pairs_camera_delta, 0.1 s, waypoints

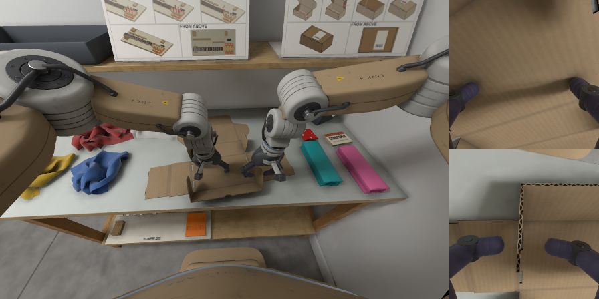R 116 90 518, -8 63 78, -98 8 -16, 36, tips 0 -26 130, 0 26 130. L -48 71 587, 7 45 89, -97 -19 17, 92, tips 0 54 145, 0 -54 146. Base. Head -3 49. Camera 1307, 0 -66 -75

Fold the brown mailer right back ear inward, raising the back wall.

R: position x=+0 y=-40 z=-4 rotation rx=-0.3 ry=-0.2 rz=+0.0 grip=+1 thumb thumb_x=+0 thumb_y=-1 thumb_z=+0 index index_x=+0 index_y=+0 index_z=+0 | L: position x=-1 y=+10 z=+6 rotation rx=-0.5 ry=+0.0 rz=+0.4 grip=-15 thumb thumb_x=+0 thumb_y=-7 thumb_z=+1 index index_x=+0 index_y=+8 index_z=+1 | base forward=+0 left=+0 turn_left=+0.0
